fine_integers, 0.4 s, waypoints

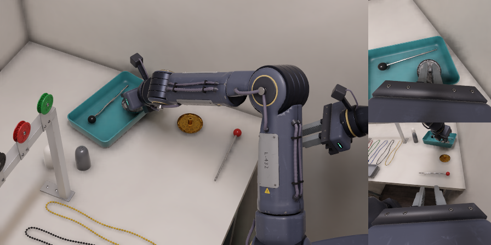R 334 79 141, 32 70 -64, 91 -41 0, 24. L 626 412 32, 63 24 -74, 35 -94 0, 10. Camera -431 544 1137, 64 -17 -75, -20 -98 4
33436,7932,14086,-20927,-13515,-9803,2405,62631,41216,3159,-27734,-4992,-10653,1005

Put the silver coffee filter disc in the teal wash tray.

33407,7911,14120,-20926,-13508,-9833,2405,62669,41246,3059,-27737,-4988,-10654,2205
